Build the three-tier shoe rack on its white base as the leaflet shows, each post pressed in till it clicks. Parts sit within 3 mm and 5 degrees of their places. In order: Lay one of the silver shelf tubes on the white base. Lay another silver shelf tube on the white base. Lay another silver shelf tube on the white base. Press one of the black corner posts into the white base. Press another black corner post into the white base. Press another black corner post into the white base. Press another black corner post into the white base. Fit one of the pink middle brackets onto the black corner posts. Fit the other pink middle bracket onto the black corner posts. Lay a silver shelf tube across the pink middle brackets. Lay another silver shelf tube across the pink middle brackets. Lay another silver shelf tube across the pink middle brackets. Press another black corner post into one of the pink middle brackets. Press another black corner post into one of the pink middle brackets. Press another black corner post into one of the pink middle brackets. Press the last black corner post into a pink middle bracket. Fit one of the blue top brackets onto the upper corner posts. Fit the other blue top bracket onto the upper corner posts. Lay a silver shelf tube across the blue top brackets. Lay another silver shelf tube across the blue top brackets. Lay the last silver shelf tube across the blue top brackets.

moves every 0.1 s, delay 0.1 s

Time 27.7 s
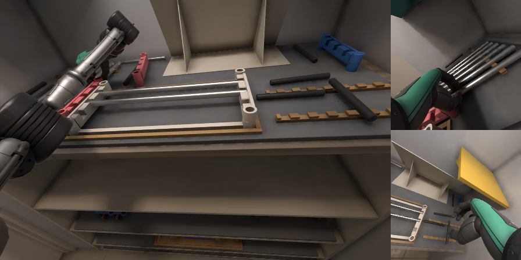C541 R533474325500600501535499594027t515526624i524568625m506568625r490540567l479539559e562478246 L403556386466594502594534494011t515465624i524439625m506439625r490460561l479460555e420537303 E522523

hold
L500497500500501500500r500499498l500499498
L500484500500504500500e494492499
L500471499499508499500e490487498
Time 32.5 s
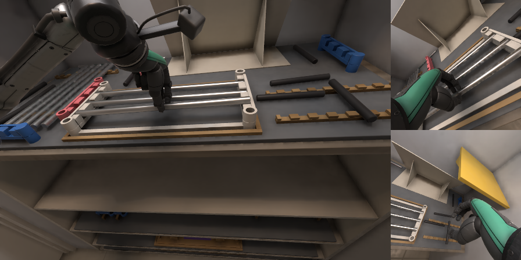C541 R533475325500600500535500594027t515526624i524568625m506568625r490540567l479539559e562479246 L471549332495600500495500400006t515462623i523441625m506442624r490457556l478458551e396535290 E522523

Lt500498500i500501500m500500501
Lt499502501i500498501m501499501r500500502l500500501
Lr500501503l501501502
Lr500501503l501501503
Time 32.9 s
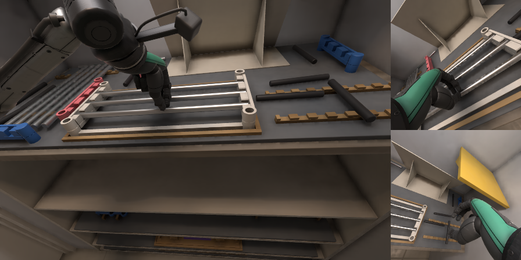C541 R533475325500600501535499594027t515526624i524568625m506568625r490540567l479539559e562479246 L471549332496600500495500400000t516458622i523443624m506443624r490458557l478458552e395535290 E522523

Lr500501502
Lt500501501i500501500
Lm500501500r500500501
hold
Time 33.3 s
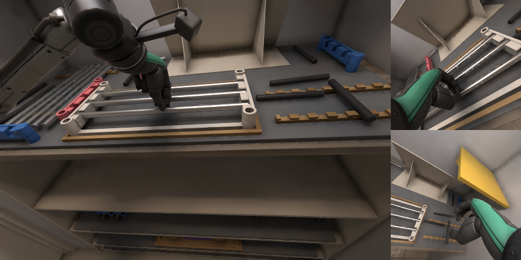C541 R534475325500600501535499594027t515526624i524568625m506568625r490540567l479539559e562479246 L471549332496600500495500400001t516458622i523443625m507442624r490459560l479459554e395535290 E522523

Lt500500501i500502500
L500500500
hold
Lt500499499i500503499m500502500
Lm500502500
R500496496501499500500 Lt500499500i500502500r500500501l500500501
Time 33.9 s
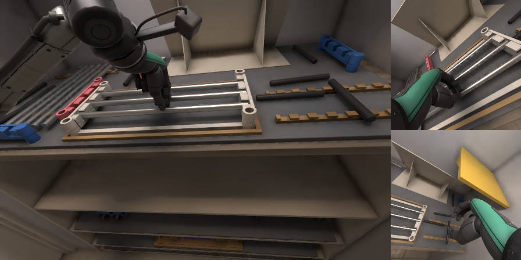C541 R533475325500600501535499594027t515526624i524568625m506568625r490540567l479539559e562479246 L471549332496600500495500400000t516458623i523444625m507443624r490458560l479459554e395535290 E522523

R501487486504497499500 L500503499t500505501i500496500m500497500r500500502l500500502
R503476474508495499500 L500504499t499512502i500490501m500491501l500501504
R504468464511493499500 Lt499515502i501488501m500489502r500500502
R504464460512491499500 L500498499t500514501m500492501r500500502l501501503
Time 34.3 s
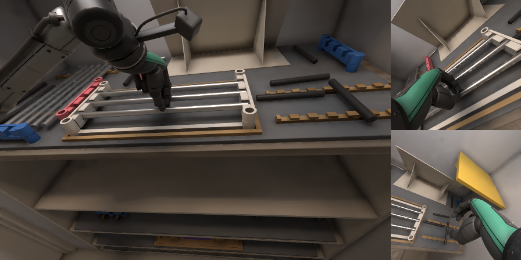C541 R534470320501600506531494595027t515526624i524568625m506568625r490540567l479539559e567477242 L471550332496600500495500400007t515462623i523441625m507440624r490459562l478460557e395535289 E522523

R504462458513491499500 L500486499t500507500i500496500r500500502l500500501
R504462457513491499500 L500474500t500502500r500500502l500500501
R505462457514490498500 L501466500e509486508
R505463458514490498500 L501465500r500501501e507480506
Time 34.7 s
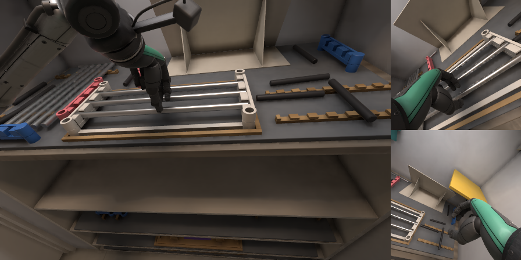C541 R536455304500597524520476595027t515526624i524568625m506568625r490540567l479539559e578474232 L471545332496600500495500400028t515475624i524432626m507432625r490459564l478461559e397534291 E522523

R505463458514490498500 L501471500r500501501e504479503
R504463458514490499500e514501484 L500481500e502485500
R504463458513490499500e511502487 Le500493499
R505464459513491499500 L500498500
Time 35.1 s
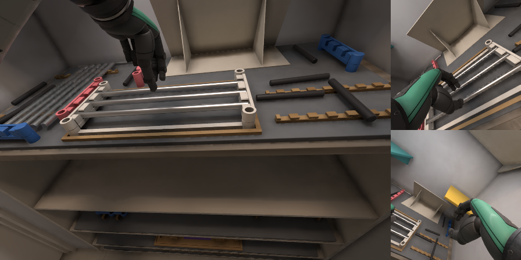C541 R538440287498590544505456590027t515526624i524568625m506568625r490540567l479539559e585474223 L471534332496600500495500400028t515475624i524432626m507432625r490460566l478461560e399526293 E522523

R505465459513491498500
R505466461512491498500e503499490
R504471467511492499500e501499496
R503479477508494499500
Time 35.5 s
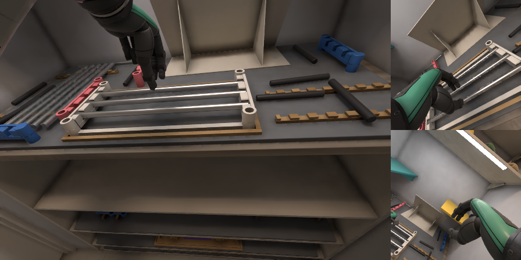C541 R540425271493581559493441580027t515526624i524568625m506568625r490540567l479539559e588473217 L472533332496600500495500400028t515475624i524432626m507432625r490460566l478461560e399526293 E522523

R502489488
hold
R499500500
hold
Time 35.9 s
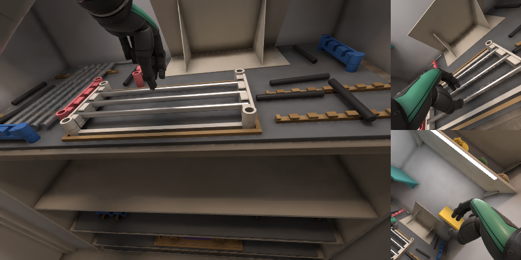C541 R541419265491576564489435575027t515526624i524568625m506568625r490540567l479539559e588473216 L472533332496600500495500400028t515475624i524432626m507432625r490460566l478461560e399526292 E522523

hold
hold
B500500499
B500501493
B500501484
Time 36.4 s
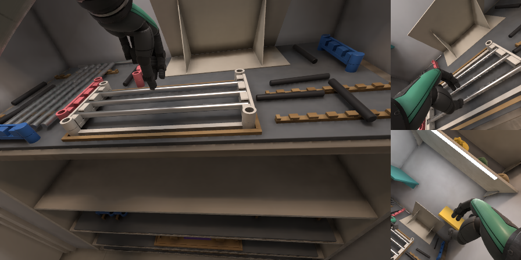C541 R541420265491576564489435575027t515526624i524568625m506568625r490540567l479539559e588473216 L472533332496600500495500400028t515475624i524432626m507432625r490460566l478461560e399526292 E522523

B500502473
B500503464
B500505454
B500505446
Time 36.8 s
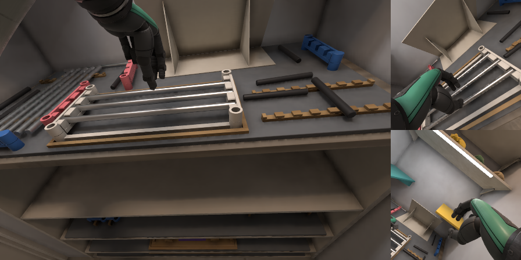C541 R541420265491576564489435576027t515526624i524568625m506568625r490540567l479539559e588473216 L472533332496600500495500400028t515475624i524432626m507432625r490460566l478461560e399526292 E522523

B501505438
B501506432
B501507425
B500507420
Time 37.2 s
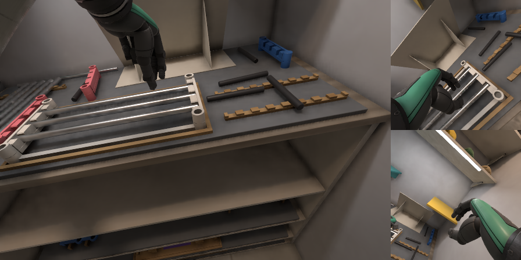C541 R541420265491576564489435575027t515526624i524568625m506568625r490540567l479539559e588473216 L472533332496600500495500400028t515475624i524432626m507432625r490460566l478461560e399526292 E522523

B501507417
B501508415
B501508413
B500508413
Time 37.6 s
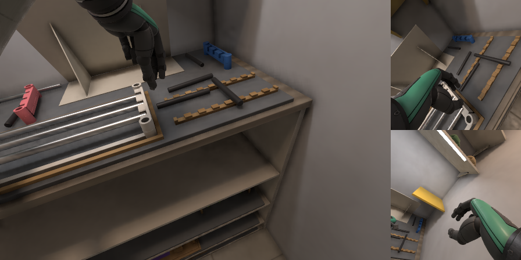C541 R541420265491576564489435575027t515526624i524568625m506568625r490540567l479539559e588473216 L472533332496600500495500400028t515475624i524432626m507432625r490460566l478461560e399526293 E522523

B501507414
B501507417
B501507420
B500507425
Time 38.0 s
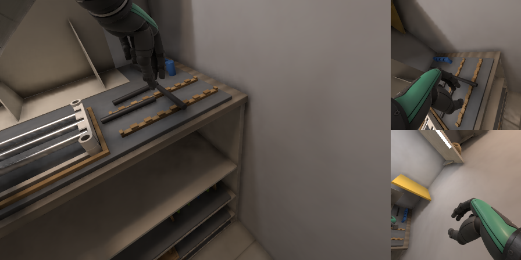C541 R541419265491576564489435575027t515526624i524568625m506568625r490540567l479539559e588473216 L472533332496600500495500400028t515475624i524432626m507432625r490460566l478461560e399526293 E522523

L499499499500500499500 B500506431
B501505438
B501505445
B500504453
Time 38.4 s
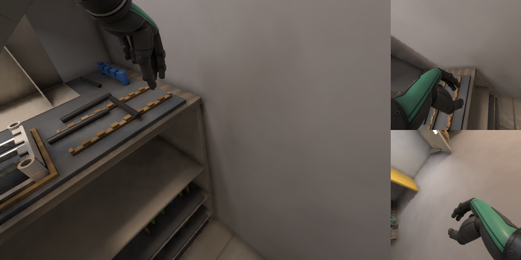C541 R541420265491576564489435575027t515526624i524568625m506568625r490540567l479539559e588473214 L472533331497600500495500400028t515475624i524432626m507432625r490460566l478461560e401526294 E522523

B500503463
B500502473
B500502483
B500501492
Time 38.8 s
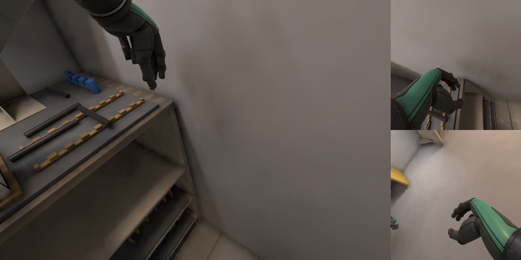C541 R541420265491576564489435575027t515526624i524568625m506568625r490540567l479539559e588473216 L472533331497600500495500400028t515475624i524432626m507432625r490460566l478461560e399526292 E522523

hold
L500500500
hold
hold
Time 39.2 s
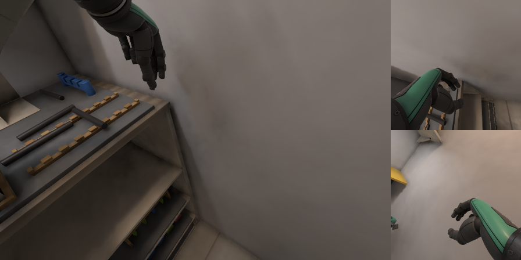C541 R541420265491576564489435576027t515526624i524568625m506568625r490540567l479539559e588473216 L472533331497600500495500400028t515475624i524432626m507432625r490460566l478461560e399526292 E522523

hold
hold
L493501511499495499500e497495497
L485501524499489499500e495494496
L473502536498484498500e494497495
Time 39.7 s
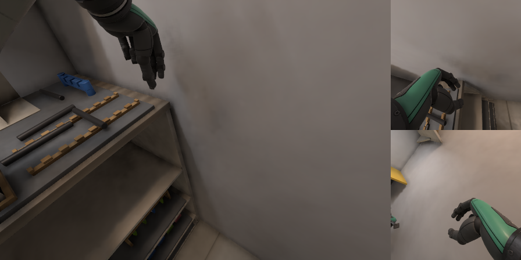C541 R541420265491576564489435575027t515526624i524568625m506568625r490540567l479539559e588473216 L470533334497600499500499400028t515475624i524432626m507432625r490460566l478461560e398525292 E522523

L465504542497482497500
L457504542498482497500
L452505536498483499500
L447503528498483501500
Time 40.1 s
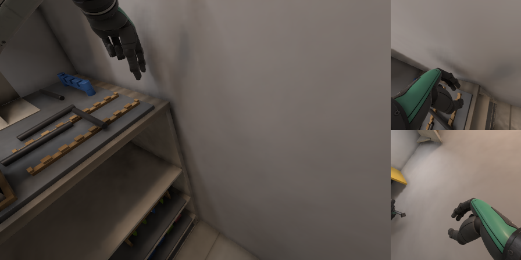C541 R541420265491576564489435575027t515526624i524568625m506568625r490540567l479539559e588473216 L455535350502600495523495403028t515475624i524432626m507432625r490460566l478461560e396525290 E522523

L444503522499484503500
L442503516499485504500
L441503512499485505500
L440502510499485505500e488498488
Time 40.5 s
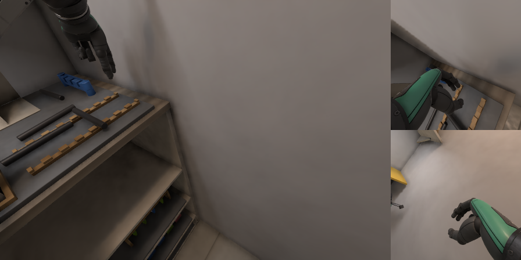C541 R541420265491576564489435575027t515526624i524568625m506568625r490540567l479539559e588473216 L435536358500600493542493409028t515475624i524432626m507432625r490460566l478461560e391526286 E522523

L441503511499485504500e489499488
L441503512499485502500e491499490
L441505514499485501500
L441506517500484498500
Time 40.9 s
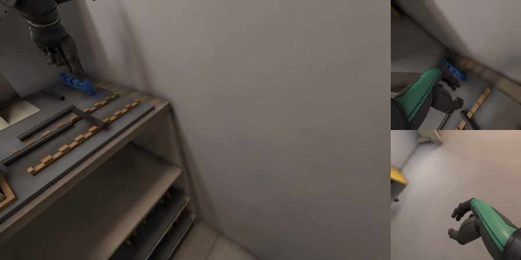C541 R541420265491576564489435575027t515526624i524568625m506568625r490540567l479539559e588473216 L408538362497599490562494422028t515475624i524432626m507432625r490460566l478461560e387526282 E522523

L442507519501483495500
L443508521501482493500
L447510521501483492500
L462516516501485494500
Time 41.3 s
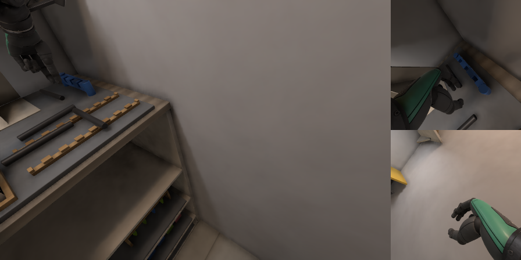C541 R541420265491576564489435575027t515526624i524568625m506568625r490540567l479539559e588473216 L387540369505599490577489437028t515475624i524432626m507432625r490460566l478461560e388526282 E522523

L478519509501488497500
L492513504501493499500
hold
hold
